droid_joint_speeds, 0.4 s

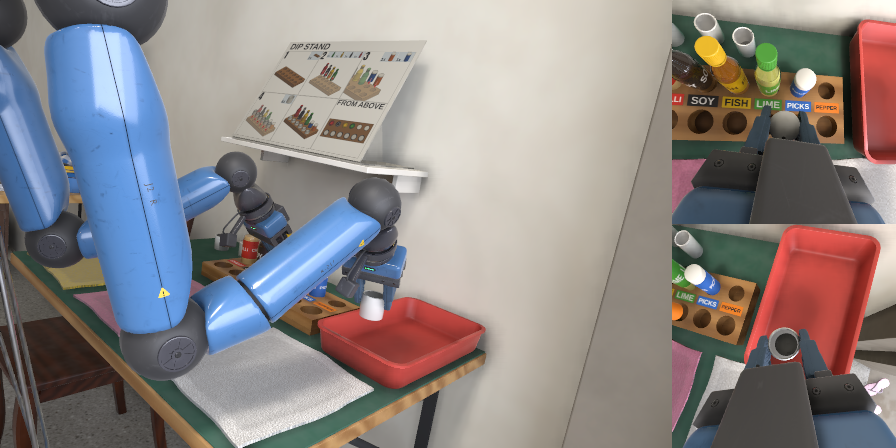R joints 14 8 120 22 -97 -30, 551 -244 115, 54 26 -80, 42 -91 0, 42. L joints -30 13 112 -14 -89 19, 560 -1 109, 61 -7 -79, -12 -99 0, 36. Torso joints 637. Base. Camera -108 -700 384, 74 64 -19, 67 -73 15

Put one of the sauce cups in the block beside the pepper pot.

[0.00, 0.00, 0.00, 0.00, 0.00, 0.00, 0.59, -0.24, 0.23, -0.34, -0.10, 0.07, 0.19, 0.65, 0.000, 0.000, 0.000, 0.000]
